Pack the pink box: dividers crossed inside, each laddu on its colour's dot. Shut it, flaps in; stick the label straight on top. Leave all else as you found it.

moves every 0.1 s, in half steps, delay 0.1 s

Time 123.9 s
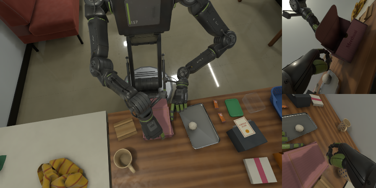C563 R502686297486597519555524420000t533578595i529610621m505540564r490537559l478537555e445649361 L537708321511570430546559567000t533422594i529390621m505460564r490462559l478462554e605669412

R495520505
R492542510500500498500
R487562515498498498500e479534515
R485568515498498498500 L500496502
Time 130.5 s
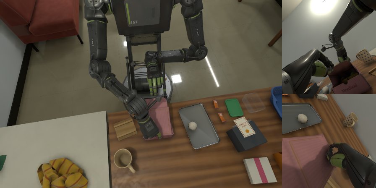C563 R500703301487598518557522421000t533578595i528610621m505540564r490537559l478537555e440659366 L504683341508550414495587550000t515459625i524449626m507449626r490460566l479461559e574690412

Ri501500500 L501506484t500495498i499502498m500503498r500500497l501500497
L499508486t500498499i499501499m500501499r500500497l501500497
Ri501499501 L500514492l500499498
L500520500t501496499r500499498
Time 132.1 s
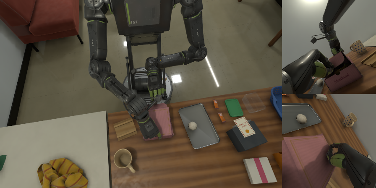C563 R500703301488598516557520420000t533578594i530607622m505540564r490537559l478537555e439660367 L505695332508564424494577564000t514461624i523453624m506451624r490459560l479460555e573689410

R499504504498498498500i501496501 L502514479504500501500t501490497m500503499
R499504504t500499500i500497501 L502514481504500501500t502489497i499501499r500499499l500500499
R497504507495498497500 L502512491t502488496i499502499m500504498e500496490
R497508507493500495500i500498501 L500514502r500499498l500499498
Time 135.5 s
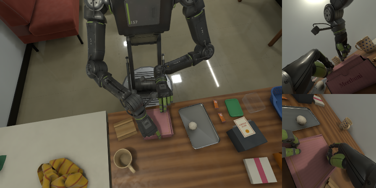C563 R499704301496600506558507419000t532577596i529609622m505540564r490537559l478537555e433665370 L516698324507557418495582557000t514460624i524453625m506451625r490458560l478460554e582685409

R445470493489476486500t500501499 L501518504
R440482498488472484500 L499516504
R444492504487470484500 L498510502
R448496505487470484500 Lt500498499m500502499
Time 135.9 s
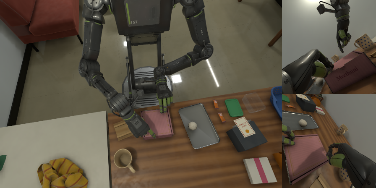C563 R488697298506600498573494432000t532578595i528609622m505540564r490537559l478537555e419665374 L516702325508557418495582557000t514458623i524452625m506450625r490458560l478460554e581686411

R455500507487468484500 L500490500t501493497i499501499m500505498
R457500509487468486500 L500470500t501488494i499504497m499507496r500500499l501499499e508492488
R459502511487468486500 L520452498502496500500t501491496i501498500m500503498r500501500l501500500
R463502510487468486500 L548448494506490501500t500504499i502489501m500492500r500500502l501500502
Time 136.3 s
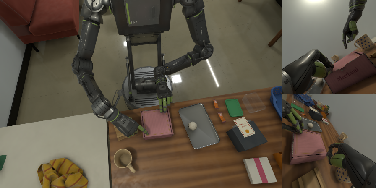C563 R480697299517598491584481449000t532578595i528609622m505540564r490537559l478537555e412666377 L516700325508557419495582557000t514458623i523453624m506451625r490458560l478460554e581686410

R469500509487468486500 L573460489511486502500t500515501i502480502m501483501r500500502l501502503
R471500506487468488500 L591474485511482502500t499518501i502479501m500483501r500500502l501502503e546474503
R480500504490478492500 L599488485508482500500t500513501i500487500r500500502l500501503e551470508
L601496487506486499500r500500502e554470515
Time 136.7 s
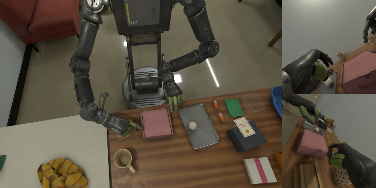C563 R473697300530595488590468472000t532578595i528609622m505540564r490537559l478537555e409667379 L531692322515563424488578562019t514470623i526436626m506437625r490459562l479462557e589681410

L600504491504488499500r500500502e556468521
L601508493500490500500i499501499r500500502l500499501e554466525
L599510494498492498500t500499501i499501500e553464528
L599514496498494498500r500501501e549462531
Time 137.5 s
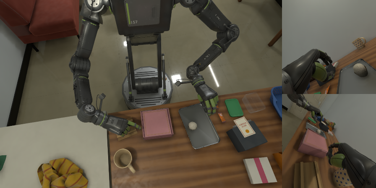C563 R472697300532594487591466476000t532578595i528609622m505540564r490537559l478537555e409667379 L578697319525562426482578559027t515474624i524432626m506432625r490460566l478461559e614663423

L598512500494500499500
L592510499494500499500
L578508500494502499500
L559506500494502499500
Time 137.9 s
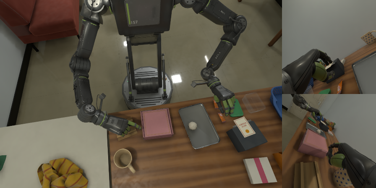C563 R472697300532594487591466476000t532578595i528609622m505540564r490537559l478537555e409667379 L597699319525558423483581555026t515474624i523433626m506432625r490460566l478461559e618658427

L535502501
L513498501
hold
hold
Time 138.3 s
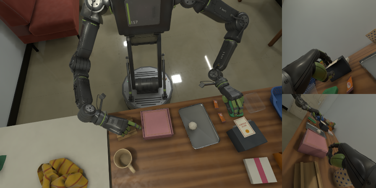C563 R472697300532594487591466476000t532578595i528609622m505540564r490537559l478537555e409667379 L606701319524556421483583553026t515474624i523433626m506432625r490460566l478461559e620655429

hold
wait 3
L496496501
hold
hold
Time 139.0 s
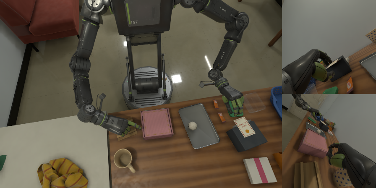C563 R472697300532594487591466476000t532578595i528609622m505540564r490537559l478537555e409667379 L605700318525556421483583553026t515474624i523433626m506432625r490460566l478461559e620656429

L506498489t500498500i500502500m500502500
L514496477500498500500t500496499i500503499
L514496470t500501500i500501500m501500500
L512496471t500496499i500503499m500502499
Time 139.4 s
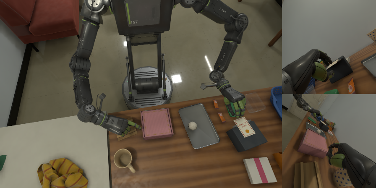C563 R472697300532594487591466476000t532578595i528609622m505540564r490537559l478537555e409667379 L607700315525556421483583553022t515471624i523435625m506434625r490460566l478461559e619656427

L510496471t500502500i500499500m501500500
L507496476t500497500i500502500m500502500
L503496485t500495499i500502499m500503499r500500497l501500497
Li500503499
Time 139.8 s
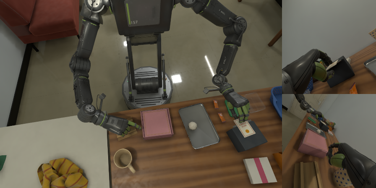C563 R472697300532594487591466476000t532578595i528609622m505540564r490537559l478537555e409667379 L610700309525556421483583553020t515471624i523436625m507435625r490460566l478461559e617658424

Lt500502501i500498501m500499501r500500501l500500501
Lt500500501i500501501m500503501
Lt500499501i500503501
Lt500496500i500505500m500505500
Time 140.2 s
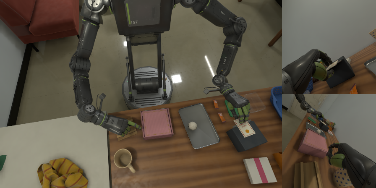C563 R472697300532594487591466476000t532578595i528609622m505540564r490537559l478537555e409667379 L610700309525556421483583553014t515468624i523438626m506439625r490460566l478461560e617659423

Lt500496500i500505500m500505500
Lt500496500i500506500m500505500
Lt500497500i500506500m500505500
Lt500496500i500506500m500505500
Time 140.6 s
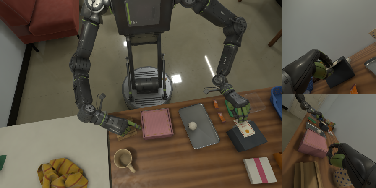C563 R472697300532594487591466476000t532578595i528609622m505540564r490537559l478537555e409667379 L610700309525556421483583553005t515464624i524444626m506444626r490460566l478461560e617659423

Lt500496500i500501499m500501500
Lt500495500m500500499
Lt500496498i499505498m500504498
Lt501493497i499508498m499506497r500500497l501500497
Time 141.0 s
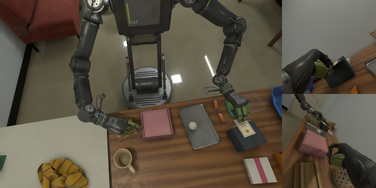C563 R472697300532594487591466476000t532578595i528609622m505540564r490537559l478537555e409667379 L610700309525556421483583553002t515462625i524445626m507444626r490460566l478461560e617659424

Lt501494498
L498498502i499506498m499505498r500500497
L497490505r500500497l501500498
L497478507l500500498
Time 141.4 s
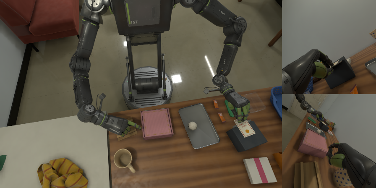C563 R472697300532594487591466476000t532578595i528609622m505540564r490537559l478537555e409667379 L610699309526556421483583553000t515461624i524447626m506447625r490460563l479461557e617658423

L496468509t500495498r500500497l500500498
L495462513t500494498r500500497l500500498e513476503
L493458516r500499498l500499498e515472505
L493456516
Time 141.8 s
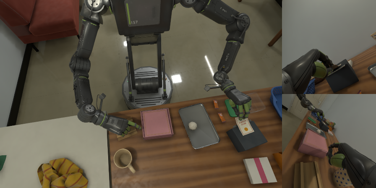C563 R472697300532594487591466476000t532578595i528609622m505540564r490537559l478537555e409667379 L609693310526556421483583553000t515461624i524449625m506448624r490460559l479461554e619655425

L493460516
L495464515i499503499r500499499l500499499
L496478511
L497490505
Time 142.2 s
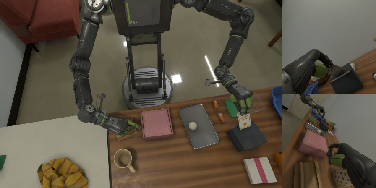C563 R472697300532594487591466476000t532578595i528609622m505540564r490537559l478537555e409667379 L608686313526556421483583553000t515460624i524449625m506448624r490459558l478459553e622649427

hold
hold
L478490503
L453484502500500498500
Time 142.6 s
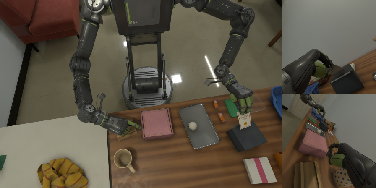C563 R472697300532594487591466476000t532578595i528609622m505540564r490537559l478537555e409667379 L607685313525556421483583553000t515460624i524449625m506448624r490458558l478459552e623649427

L427478501500502498500
L410476500500504498500
L398476501500504498500i499504499m500502500r499499499e477532470
L394480502500504498500e472538465
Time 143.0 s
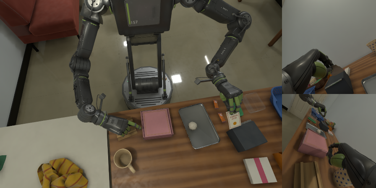C563 R472697300532594487591466476000t532578595i528609622m505540564r490537559l478537555e409667379 L591681313525556421485583554000t515460624i524449625m506448624r490458558l478459552e620653425

L395484504500506498500e464544465
L393488504500508500500e460546464
L393490504498506500500e453546463
L393494504500506500500e447548460
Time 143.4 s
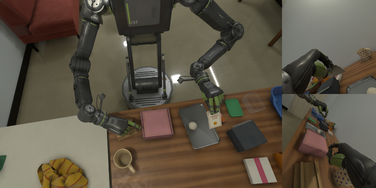C563 R472698300532594487591466476000t532578595i528609622m505540564r490537559l478537555e409667379 L568678313522556420487583554000t515461624i524450625m506448625r490458557l478459552e613662417

L393498506500508500500e443546463
L393504506500508500500e437546464
L395506506500508500500e434542467
L395512506500508500500e430540468
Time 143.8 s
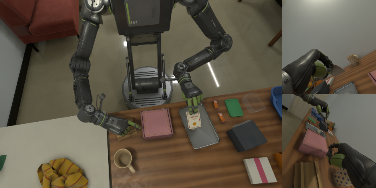C563 R472697300532594487591466476000t532578595i528609622m505540564r490537559l478537555e409667379 L545679313518556419490583555000t515461624i524450625m506448625r490458557l478459552e601672409

L397516507500508500500e429536472
L397518507500508500500e427532474
L401518504498508502500e428526478
L407520505498508502500e433522481
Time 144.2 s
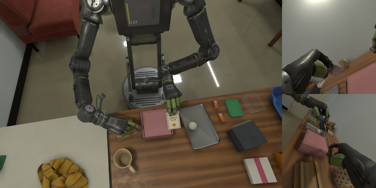C563 R472697300532594487591466476000t532578595i528609622m505540564r490537559l478537555e409667379 L519683314512555418493583555000t515461624i524450625m506448625r490458557l478459552e581681401

L426518505500508502500
L446514503500506502500
L472508502
L493502504
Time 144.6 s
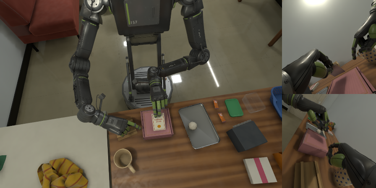C563 R472698300532594487591466476000t532578595i528609622m505540564r490537559l478537555e409667379 L507686314509556417495583555000t515461624i524450625m506448625r490458557l478459552e573684399

hold
hold
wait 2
L504498501
hold
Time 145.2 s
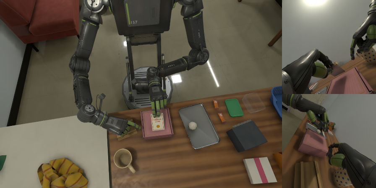C563 R472698300532594487591466476000t532578595i528609622m505540564r490537559l478537555e409667379 L506686314508556417495583555000t515461624i524450625m506448625r490458557l478459552e572684399

L504498501
hold
hold
hold
L496508503501498504500
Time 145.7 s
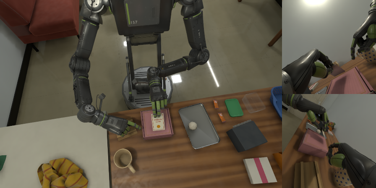C563 R472698300532594487591466476000t532578595i528609622m505540564r490537559l478537555e409667379 L507686314508556417495583555000t515461624i524450625m506448625r490458557l478459552e573684400

L493518504500494508500
L493524508
R502498502 L497524513
R517502505 L499524516
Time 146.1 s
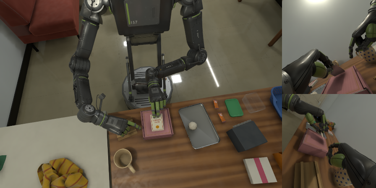C563 R472698300532594487591466476000t532578595i528609622m505540564r490537559l478537555e409667379 L506691315509556417490583555000t515461624i524450625m506448625r490458557l478459552e570686402

R536508507 L501524516
R549512510 L501526516
R555512509 L501526516e499504506
R555512509 L500516510
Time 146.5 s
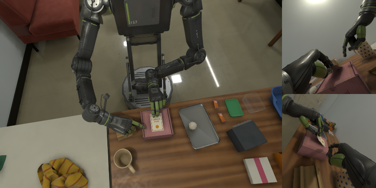C563 R478699301532594487591466476000t532578595i528609622m505540564r490537559l478537555e412668379 L506696318509556417490583555000t515461624i524450625m506448625r490458557l478459552e570687404

R553514509 Lt500493497i499503499
R549516510
R543518509
R526522505
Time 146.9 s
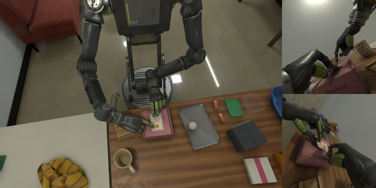C563 R490703303532594487591466476000t532578595i528609622m505540564r490537559l478537555e419671379 L505698319509556417490583555000t515461624i524450625m506448625r490458557l478459552e570687404

R511526504
R502524502
R500518502 Lt501495498i499502499m500501499
R501512504 Lt500498500i500501500m500501500
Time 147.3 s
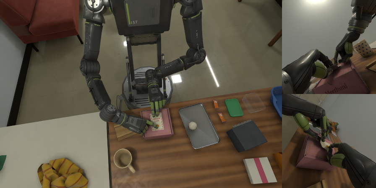C563 R493708304533594487591465476000t532578595i529611621m505540564r490537559l478537555e421673380 L505698319509556417490583555000t514461623i524449625m506448625r490458557l478459552e570687404

R501508504 Lt500501500i500499500m500499500
Lt500503500i500497500m500497500
Ri500496502 Lt500505500i501493501m500494500
Ri500495502 Lt501510500i500489500m500491500r500500503l501502502
